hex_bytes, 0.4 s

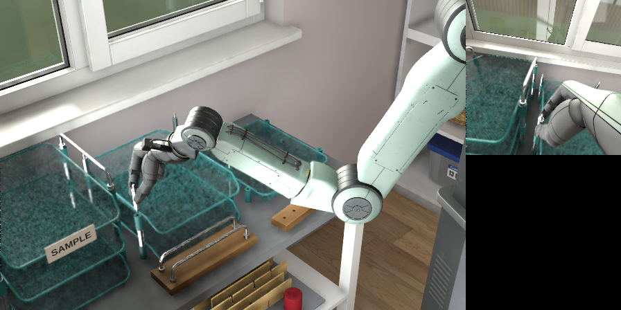R -236 839 1107, -39 90 -19, -44 0 90, 1, tips 19 41 148, 22 68 150, 8 54 76, -14 52 68. Base. Camera 1032, -1 56 83, 100 3 0

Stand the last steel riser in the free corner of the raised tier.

7C27F2862800800800FFF800800800800800800800800800800800800800800800
